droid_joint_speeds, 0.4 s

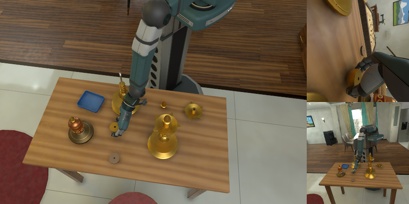R joints 81 78 88 -35 -49, 139 -612 23, -40 -41 -82, 72 -69 0, 50, tips 15 13 125, 21 79 126, 4 78 126. Torso joints 763. Base. Camera 565 -776 1033, -35 35 -87, 67 74 2

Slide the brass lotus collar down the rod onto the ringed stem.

[0.00, 0.00, 0.00, 0.00, 0.00, 0.67, 0.000, 0.001, 0.000, 0.000, -0.011, 0.000, 0.000, -0.002, -0.001, 0.000, 0.000, 0.000, 0.000]
